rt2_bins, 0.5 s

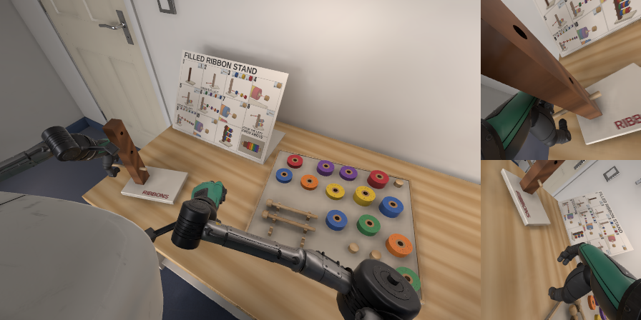R 484 2 67, 25 -21 -95, 89 44 13, 57, tips 15 11 124, 23 82 126, 6 83 125, -10 40 66, -21 39 60. L 584 336 65, 0 2 -100, -100 -9 0, 18, tips 17 -24 106, 18 -69 107, 6 -44 69, -10 -41 61, -21 -40 56. Base. Camera 178 -152 601, 67 17 -72, 20 -98 -4

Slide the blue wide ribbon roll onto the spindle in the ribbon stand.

0 152 34 137 144 137 85 104 128 128 128 128 128 128 128 128 128 128 128 128 128 128 128 124 178 127 101 126 109 205 128 128 129 127 127 129 128 129 130 128 128 130 128 128 129 128 128 128
